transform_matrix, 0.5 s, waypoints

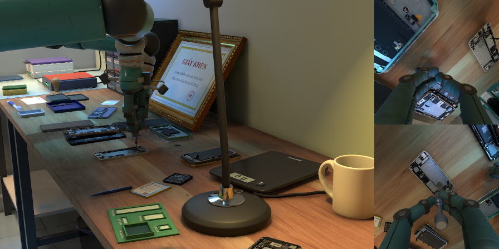R 502 -77 76, 0 0 -100, 60 80 0, 5, tips 0 -10 145, 12 11 146, -12 12 146. L 549 66 34, -28 -12 -95, -70 -65 29, 0, tips 0 6 145, 12 -4 146, -12 -3 146. Base. Camera 71 -1256 391, 43 87 -25, 90 -45 -2
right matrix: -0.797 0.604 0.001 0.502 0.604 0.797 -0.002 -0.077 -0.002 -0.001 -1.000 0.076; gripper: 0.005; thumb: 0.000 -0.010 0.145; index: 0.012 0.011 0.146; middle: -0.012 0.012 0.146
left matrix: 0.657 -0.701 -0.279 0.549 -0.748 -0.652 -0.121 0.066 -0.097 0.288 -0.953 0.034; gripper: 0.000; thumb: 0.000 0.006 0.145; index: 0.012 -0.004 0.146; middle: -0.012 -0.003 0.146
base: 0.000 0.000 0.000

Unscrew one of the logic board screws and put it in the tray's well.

right matrix: -0.156 0.988 0.004 0.502 0.988 0.156 0.003 -0.074 0.002 0.005 -1.000 0.077; gripper: 0.000; thumb: 0.000 0.007 0.137; index: 0.012 -0.002 0.141; middle: -0.012 -0.002 0.140
left matrix: 0.656 -0.701 -0.279 0.549 -0.748 -0.652 -0.121 0.065 -0.097 0.288 -0.953 0.034; thumb: 0.000 0.004 0.144; index: 0.012 -0.002 0.145; middle: -0.012 -0.002 0.146
